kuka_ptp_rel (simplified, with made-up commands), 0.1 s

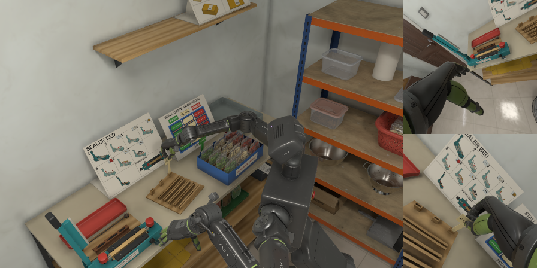R joints 86 40 -89 80 52 -57 55, 665 -225 147, 14 0 -99, 99 -6 14, 0, tips 15 40 123, 20 53 125, 6 51 124, -10 38 59, -21 39 55. L joints 50 112 -15 131 106 -76 33, 309 360 344, 0 0 -100, -100 0 0, 96, tips 15 12 123, 21 -106 124, 4 -106 125, -13 -107 122, -28 -104 102. Torso joints 397. Base. Camera -59 1019 1361, 31 -74 -60, -93 -37 -4

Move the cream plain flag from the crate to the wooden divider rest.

R: PTP_REL {A1 -0.03, A2 0.08, A3 -0.01, A4 0.13, A5 -0.06, A6 0.00, A7 0.08}
L: PTP_REL {A1 0.06, A2 0.03, A3 -0.03, A4 0.02, A5 0.03, A6 0.00, A7 -0.01}
